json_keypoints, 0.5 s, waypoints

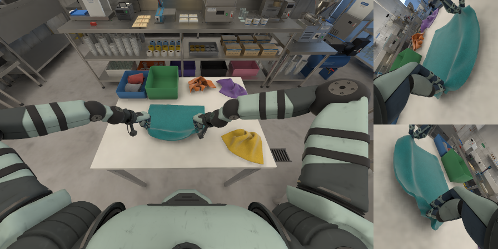R 476 -56 857, -1 0 -100, 82 57 -1, 2, tips 13 28 105, 18 43 106, 4 42 105, -10 38 103. L 487 208 858, -1 0 -100, -79 62 1, 0, tips 13 -29 105, 18 -41 105, 3 -42 105, -10 -38 102. Base. Head 0 56. Camera 126 1 1411, 56 0 -83, 0 -100 0
{"right": {"points": [477.3, -56.2, 977.0, 467.2, -62.0, 857.1, 484.9, -49.5, 857.0], "thumb": [12.8, 28.2, 105.4], "index": [18.1, 42.6, 105.6], "middle": [3.7, 42.3, 105.0], "ring": [-10.2, 38.3, 102.5]}, "left": {"points": [487.9, 208.0, 977.9, 478.7, 214.0, 858.0, 494.4, 201.6, 857.9], "thumb": [12.8, -29.4, 105.3], "index": [18.0, -41.0, 105.2], "middle": [3.3, -42.4, 105.4], "ring": [-10.1, -38.4, 102.1]}, "base": [0.0, 0.0, 0.000], "head": [0.000, 0.978]}

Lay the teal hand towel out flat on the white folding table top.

{"right": {"points": [522.2, -59.5, 1008.6, 513.1, -63.3, 888.6, 531.4, -55.1, 888.6], "thumb": [18.2, 68.8, 81.6], "index": [14.6, 19.0, 92.0], "middle": [4.2, 32.1, 99.1], "ring": [-9.6, 32.7, 99.5]}, "left": {"points": [531.8, 202.7, 1008.1, 522.4, 208.0, 888.2, 540.3, 199.1, 888.0], "thumb": [18.4, -69.4, 81.7], "index": [14.6, -18.2, 92.7], "middle": [4.4, -30.8, 98.6], "ring": [-10.1, -39.0, 102.0]}}
